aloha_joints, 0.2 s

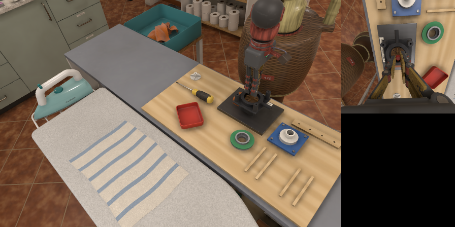R joints 3 2 33 99 0 45 107, 528 -27 133, -1 0 -100, 93 -36 -1, 13. Torso joints 243. Camera 1192 33 747, -56 -35 -75, -41 90 -12
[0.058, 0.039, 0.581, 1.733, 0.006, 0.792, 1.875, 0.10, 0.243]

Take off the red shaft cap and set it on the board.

[0.061, 0.021, 0.557, 1.726, 0.006, 0.838, 1.874, 0.00, 0.243]
